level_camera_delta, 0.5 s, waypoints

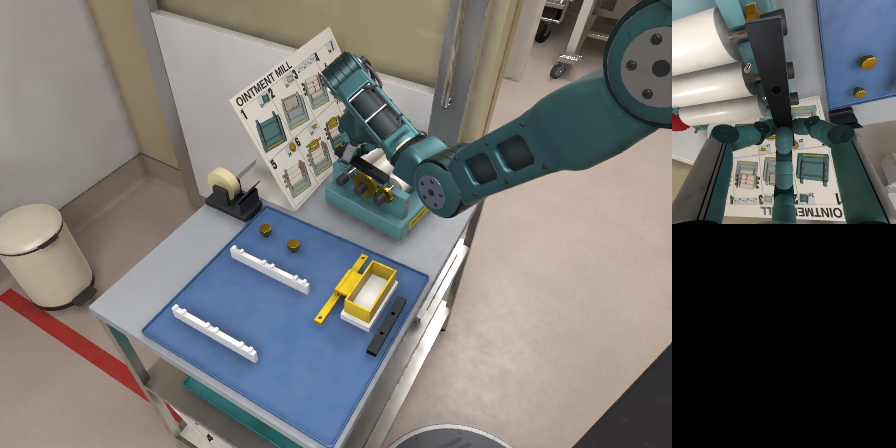R 31 637 832, -23 92 32, -96 -18 -19, 12, tips 0 -17 151, 16 9 151, 6 -4 138. Base. Camera 825, 0 72 70, 100 0 0

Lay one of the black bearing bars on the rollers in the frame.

R521514520499491499488t500519490i475486484m499500501 B500500500
